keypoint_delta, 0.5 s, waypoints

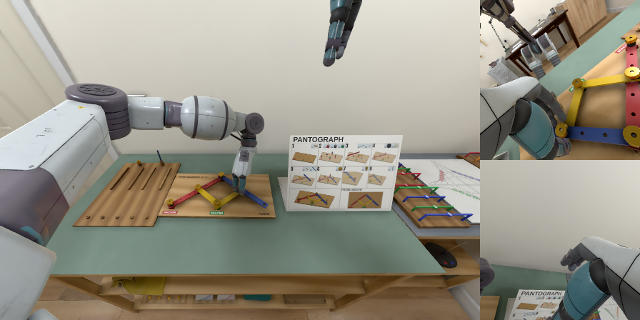R 208 42 433, 0 100 0, 45 0 89, 119, tips 21 -14 152, 30 130 154, 6 130 155. L 4 508 456, 1 100 2, 16 -2 99, 32, tips 21 -32 153, 34 -84 155, 9 -84 154. Base. Camera 570, 0 63 77, 100 0 0

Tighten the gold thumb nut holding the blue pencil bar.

R500500500500501500500500500t500500500i500500500m500500500 L501502503498501486501499504t500491499i500504499m500504499 B500500500
